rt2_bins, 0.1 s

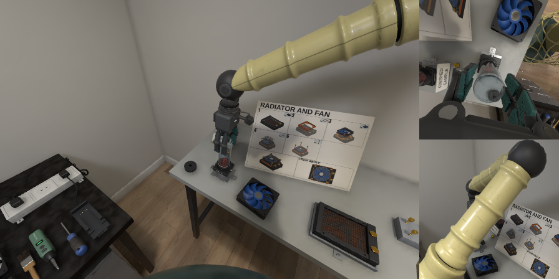R 612 -35 169, 0 0 -100, -85 53 1, 61. Base. Camera 135 4 588, 77 4 -64, 5 -100 0

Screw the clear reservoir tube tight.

0 128 128 128 128 128 171 116 128 128 128
